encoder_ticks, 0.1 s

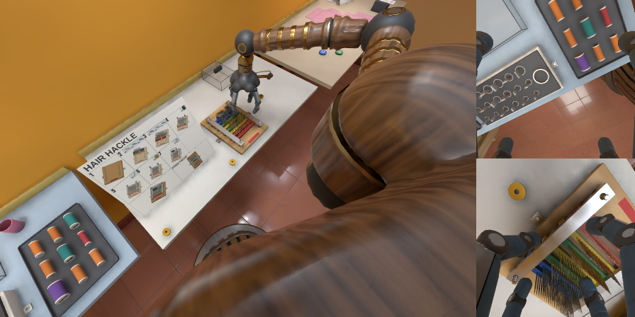R joints 67 91 -106 102 90 -75 -70, 628 -441 113, -4 1 -100, -26 97 2, 85, tips 0 -40 184, 66 0 185, 0 64 186, -65 0 185. L joints 104 91 -76 118 97 -101 135, 413 621 336, 0 0 -100, 50 -87 0, 195, tips 0 110 179, 110 0 179, 0 -110 179, -110 0 179. Torso joints 340. Base. Camera 89 -36 766, 40 -27 -88, -56 -83 0
2814,3084,837,3210,3067,1194,1247,85,0,-40,184,66,0,185,0,64,186,-65,0,185,3235,3078,1179,3394,3153,894,3581,195,0,110,179,110,0,179,0,-110,179,-110,0,179,340,0,0,2048

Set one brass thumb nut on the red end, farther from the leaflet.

2814,3084,837,3210,3067,1194,1247,63,0,-33,179,49,0,183,0,47,183,-48,0,183,3235,3078,1179,3394,3153,894,3581,195,0,110,179,110,0,179,0,-110,179,-110,0,179,340,0,0,2048
